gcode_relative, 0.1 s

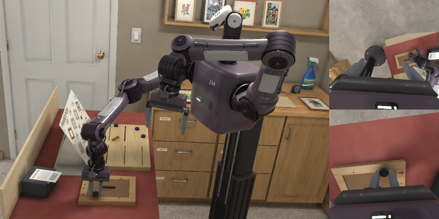R 566 -91 50, 0 0 -100, 90 -43 0, 25. L 424 183 469, 0 0 -100, 70 -71 0, 110. Base. Camera 985 1108 1020, -47 -78 -41, -88 47 9

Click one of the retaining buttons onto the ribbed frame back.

T1 G91 G1 X0.3 Y-0.3 Z-1.9 A0.0 B0.0 C0.0 S0.3
